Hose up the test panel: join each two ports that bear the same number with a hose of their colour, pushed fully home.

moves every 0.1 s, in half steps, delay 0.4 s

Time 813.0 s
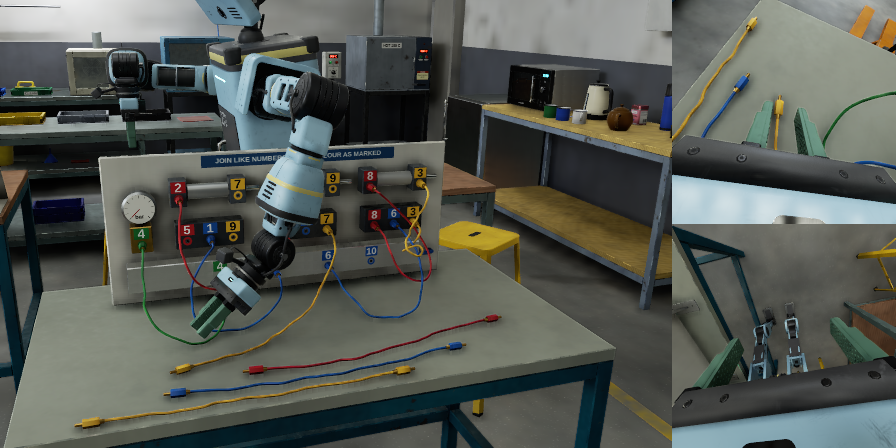C517 R351585717499600500468500595110e339544792 L430643538435564460447500585029e490536578

L500502500
L494516496500498500500
L487532493
L479554490500496500500
L477566488
L485558493500496500500
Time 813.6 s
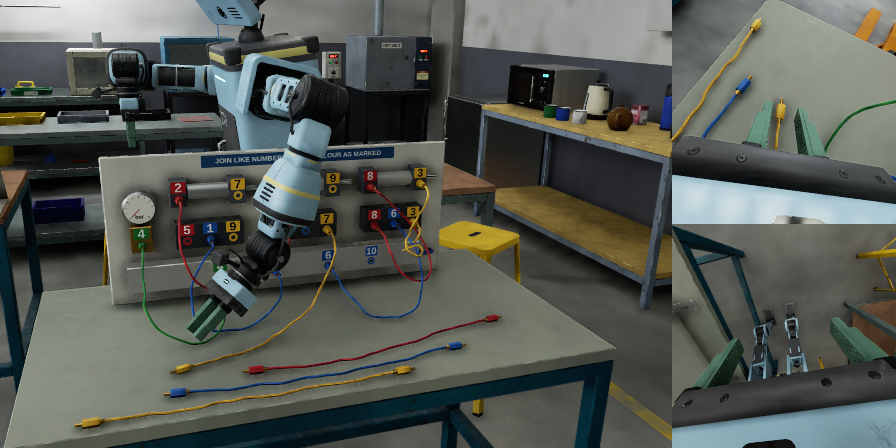C517 R351585717499600500468500595110e339544792 L429644537436564458445500584029e489538578

L494542496
L498526500
L500514500
L502506500
hold
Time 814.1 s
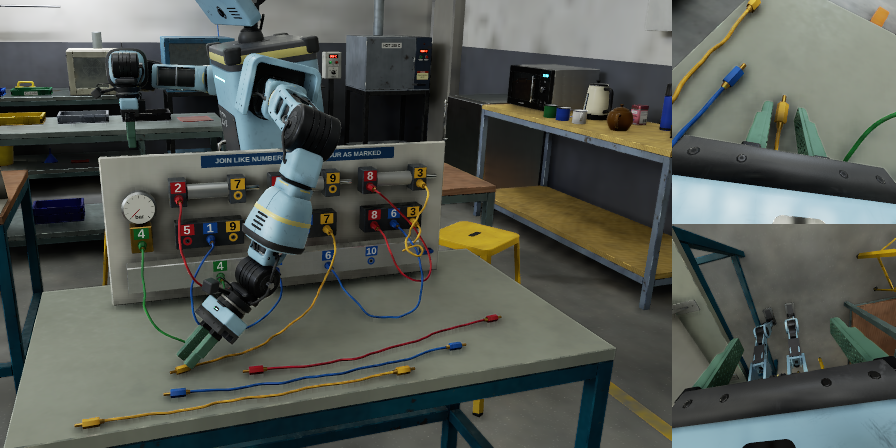C517 R351585717499600500468500595110e339544792 L424658535437564456442500582029e486552577

hold
L500504500500500500471
L500502500
L502502498
hold
hold
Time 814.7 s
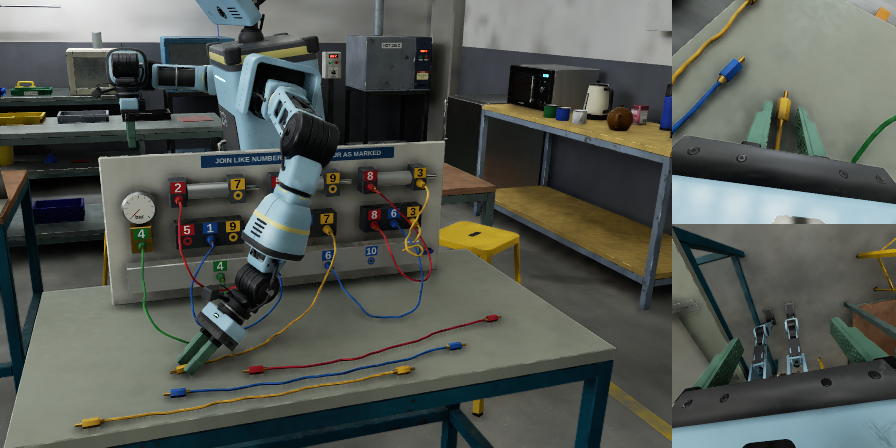C517 R351585718499600500468500595110e339544792 L424661535437564456442500582029e485556577

hold
L504480500
L506454503500502498500
L504426502500512500500
L504410504500524500500
L502408504500532500500
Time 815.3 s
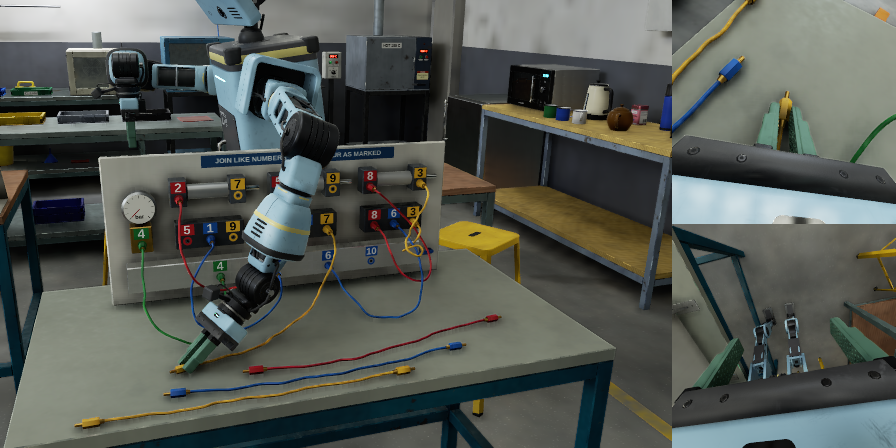C517 R351585718499600500468500595110e339544792 L424661535437564456442499582014e485556577

L500418502500536500500e499428506
L500426502500536500500e490436505
L500428504502536500500e491444507
L499432508502538500500e487452507
L503436512502538500500e481454506
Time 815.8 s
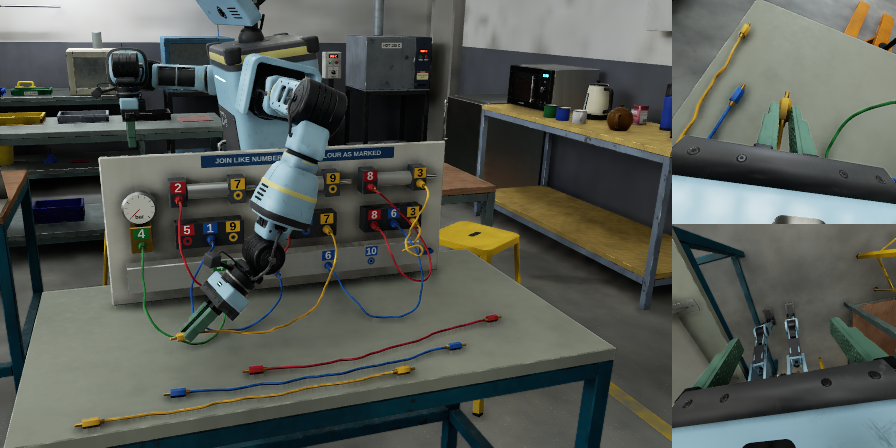C517 R351585718499600500468500595110e339544792 L425641536431564466456500590014e489537578

L506444521502536500500e483460507
L508448529502536500500
L511456537500538500500
L514462545500538500500
L516468554502536500500
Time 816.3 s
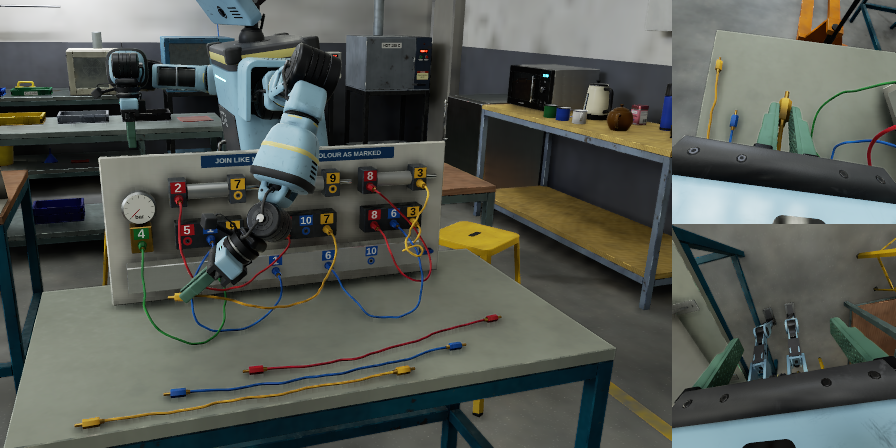C517 R351585717499600500468500595110e339544792 L425622537424564491489500599014e486522580

L517474560502536500500
L520478566502538500500
L522480568500538500500
L522484570500536500500
L522484570502536500500
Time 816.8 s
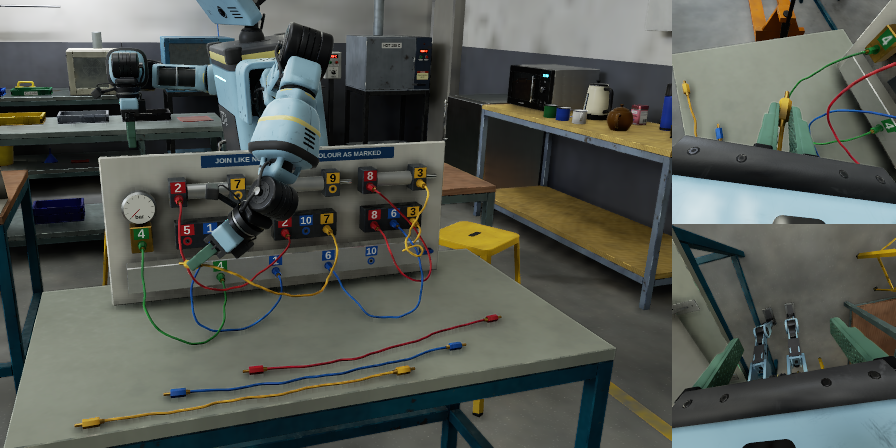C517 R351585717499600500468500595110e339544792 L429610549426564518524500597014e482512582

L524482570502538500500
L524482570502538500500
L522482568500536500500
L522482570500536500500
L522482570502538500500
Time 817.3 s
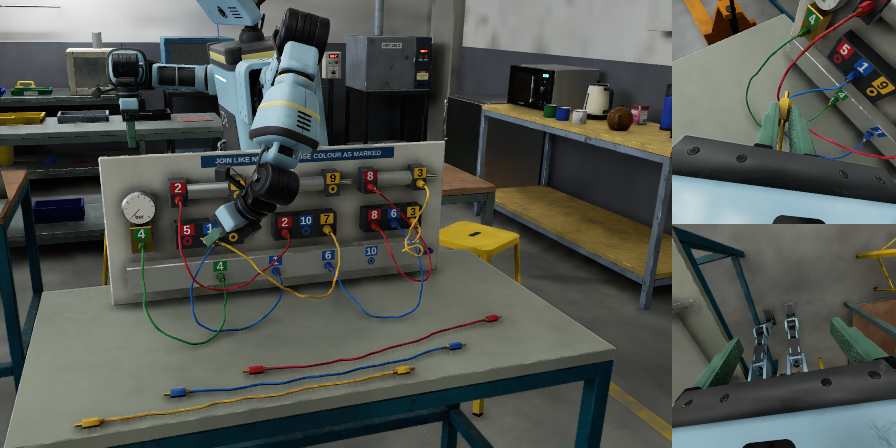C517 R351585717499600500468500595110e339544792 L435605568437564543556500583014e481505585

L522484570502538500500
L522484576502536500500e481470516
L517484580500536500500
L509488579500528500500
L498494572500518500500
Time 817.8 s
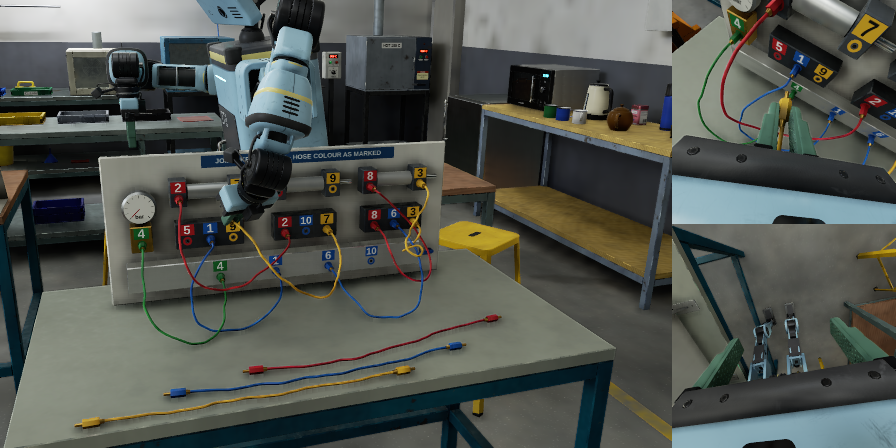C517 R351585717499600500468500595110e339544792 L441600587455564562581500558014e478498589

L491498557500508500500
L491500539
L492500519
L497500506
L500500500
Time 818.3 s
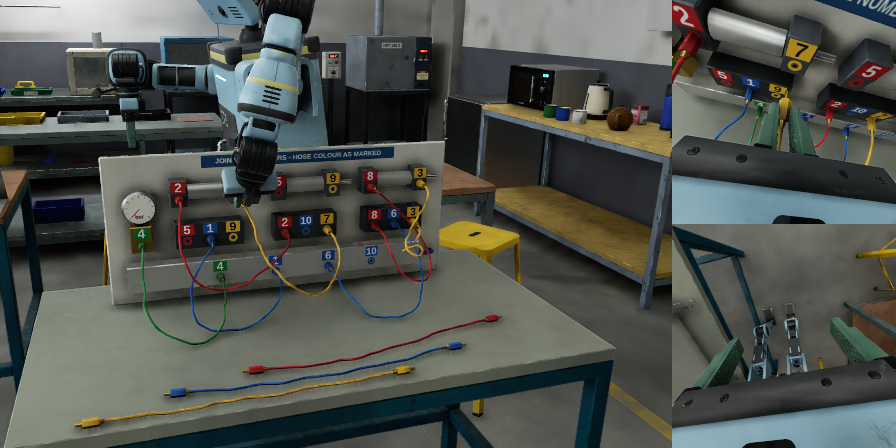C517 R351585718499600500468500595110e340544792 L445597608474564572594500533014e474491594

hold
hold
hold
hold
hold
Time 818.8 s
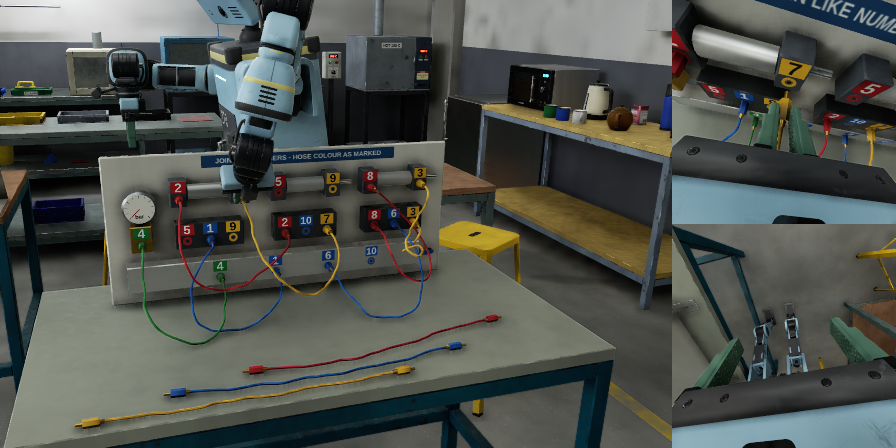C517 R351585717499600500468500595110e340544792 L443597614475564572595500532014e474489595

hold
L499502506
L497502512
L495500514
L495500512
L497500512
L497500512
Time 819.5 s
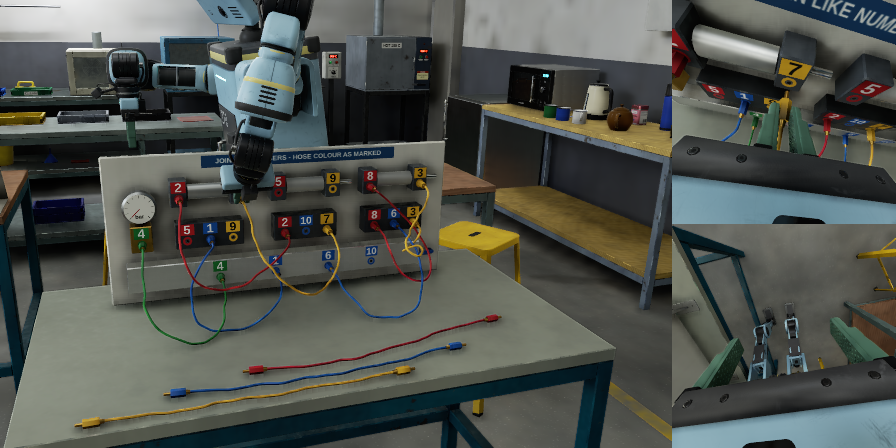C517 R351585717499600500468500595110e340544792 L443597614475564572595500533014e474490595

L495500514502502500500
L495498514
L497498512
hold
hold
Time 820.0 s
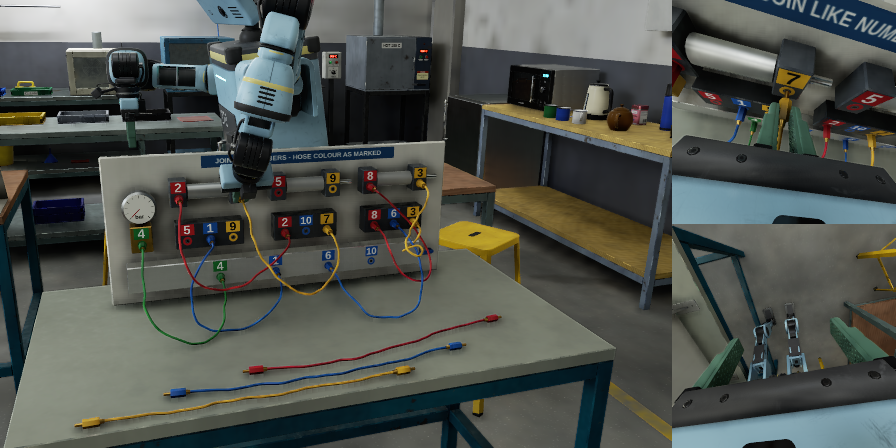C517 R351585717499600500468500595110e340544792 L442597618475564572595500533014e474489595

L494498524506500503500
L491498537510500503500
L488496543512500503500
L488496549512502503500
L488494551512502503500
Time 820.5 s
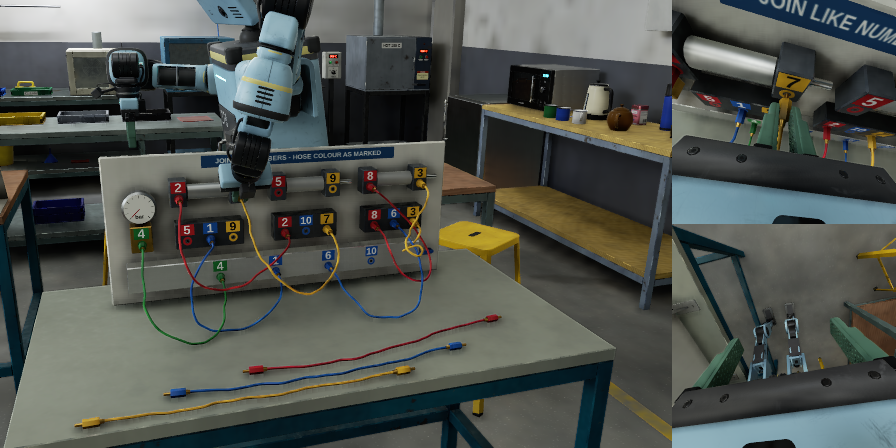C517 R351585717499600500468500595110e340544792 L442597619476565572595500532014e474489595

L488494551
L488494547
hold
hold
hold
